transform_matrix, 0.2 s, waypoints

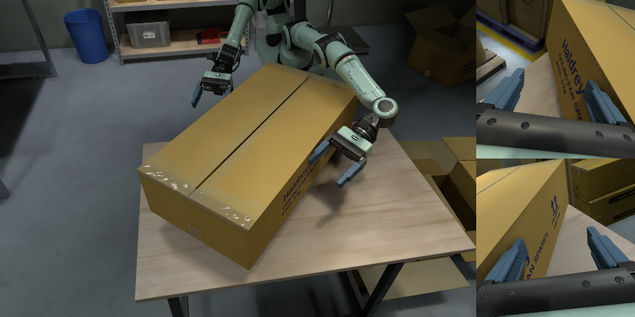R 333 521 195, 41 86 -31, 90 -44 -3, 91. L 60 878 202, 80 43 -43, 50 -87 6, 90. Camera 387 1482 861, -11 -72 -69, -99 16 -1
right matrix: 0.161 0.898 0.410 0.333 0.262 -0.439 0.859 0.521 0.951 -0.031 -0.306 0.195; gripper: 0.091
left matrix: 0.342 0.498 0.797 0.060 0.259 -0.865 0.429 0.878 0.903 0.060 -0.425 0.202; gripper: 0.090

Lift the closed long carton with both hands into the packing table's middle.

right matrix: 0.174 0.904 0.391 0.318 0.178 -0.419 0.890 0.533 0.968 -0.085 -0.234 0.228; gripper: 0.094
left matrix: 0.291 0.449 0.845 0.076 0.256 -0.887 0.384 0.865 0.922 0.105 -0.373 0.228; gripper: 0.094
